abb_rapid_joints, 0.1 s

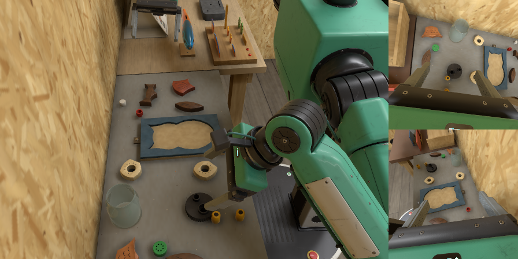R joints 132 48 -124 118 -31 33 -52, 507 -70 268, 9 78 -62, 100 -5 7, 106. L joints -14 70 51 143 -89 95 43, 379 390 225, 54 -18 -82, -4 -98 19, 96. Torso joints 593. Camera 426 751 729, -3 -70 -71, -100 3 0
T_ROB_R: MoveAbsJ [131.6,48.2,-124.1,118.4,-30.6,33.2,-52.3], vmax, fine, tool0;
T_ROB_R: g_MoveTo 106.0;
T_ROB_L: MoveAbsJ [-14.2,70.1,50.6,143.1,-88.5,95.1,42.6], vmax, fine, tool0;
T_ROB_L: g_MoveTo 96.0;
Set_torso [593.4];

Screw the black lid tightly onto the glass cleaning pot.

T_ROB_R: MoveAbsJ [129.2,42.1,-125.8,121.0,-31.3,18.7,-48.8], vmax, fine, tool0;
T_ROB_L: MoveAbsJ [-18.1,83.1,39.0,142.6,-89.0,89.2,49.2], vmax, fine, tool0;
